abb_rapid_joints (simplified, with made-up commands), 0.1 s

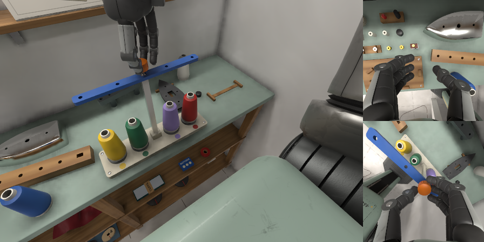R joints 161 24 -123 108 -73 59 -158, 423 -134 297, 1 1 -100, 78 -62 0, 24, tips 0 -20 145, 23 15 146, 0 22 147, -23 15 145. L joints 143 68 -121 119 -84 14 -139, 491 363 152, 29 -4 -96, -14 -99 0, 39, tips 0 29 145, 23 -28 146, 0 -28 146, -23 -28 147. Torso joints 561. Base. Camera 117 -40 482, 53 -34 -78, -54 -84 0
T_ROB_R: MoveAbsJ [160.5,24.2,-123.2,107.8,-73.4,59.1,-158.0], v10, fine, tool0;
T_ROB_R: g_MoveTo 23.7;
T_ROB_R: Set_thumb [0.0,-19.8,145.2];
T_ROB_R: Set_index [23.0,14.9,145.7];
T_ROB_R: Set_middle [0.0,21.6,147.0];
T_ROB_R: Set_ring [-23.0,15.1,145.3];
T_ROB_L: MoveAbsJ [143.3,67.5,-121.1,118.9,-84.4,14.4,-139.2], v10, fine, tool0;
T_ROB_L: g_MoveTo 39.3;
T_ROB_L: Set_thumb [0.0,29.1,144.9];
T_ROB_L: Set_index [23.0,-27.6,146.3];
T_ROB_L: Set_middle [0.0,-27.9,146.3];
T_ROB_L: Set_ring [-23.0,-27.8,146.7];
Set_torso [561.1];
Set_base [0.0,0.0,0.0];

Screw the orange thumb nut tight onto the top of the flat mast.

T_ROB_R: MoveAbsJ [160.2,24.6,-123.0,108.4,-73.1,58.6,-157.5], v30, fine, tool0;
T_ROB_R: g_MoveTo 8.6;
T_ROB_R: Set_thumb [0.0,-14.7,143.7];
T_ROB_R: Set_index [23.0,14.5,145.6];
T_ROB_R: Set_middle [0.0,13.0,144.2];
T_ROB_R: Set_ring [-23.0,14.8,145.3];
T_ROB_L: g_MoveTo 40.1;
T_ROB_L: Set_thumb [0.0,29.4,145.0];
T_ROB_L: Set_index [23.0,-27.7,146.2];
T_ROB_L: Set_middle [0.0,-28.0,146.1];
T_ROB_L: Set_ring [-23.0,-27.2,146.5];
Set_base [0.0,0.1,0.0];
